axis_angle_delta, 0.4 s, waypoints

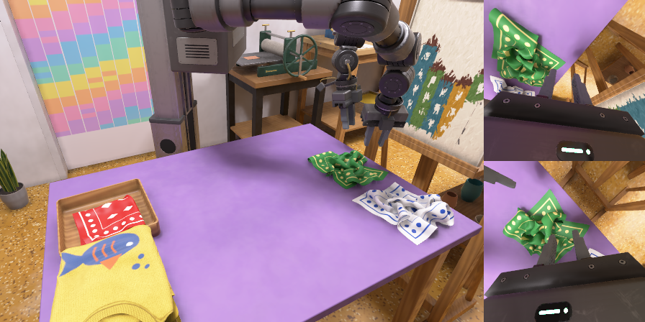R 577 -164 906, -1 22 -97, 100 5 0, 31. L 518 -44 908, 22 -12 -97, 57 82 3, 31. Base. Camera 313 -1035 1335, -14 84 -52, 99 16 0

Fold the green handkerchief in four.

right position: 4.6 -2.9 -1.1; rotation: 0.10 0.03 0.99 10.4; gripper: 3.4
left position: 0.4 -3.1 -1.1; rotation: -0.07 0.04 1.00 20.4; gripper: 3.3
base: 0.0 0.0 0.0
